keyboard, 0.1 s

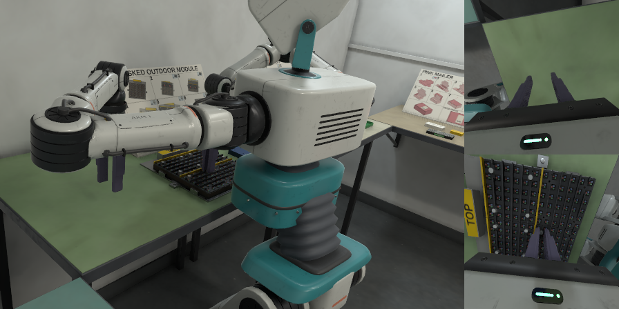R -9 509 1120, 0 100 0, 76 0 -64, 12. L -241 460 859, 0 100 0, -77 0 64, 50. Base. Camera 551, 5 38 92, 99 -13 0

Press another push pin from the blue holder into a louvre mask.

R> z11
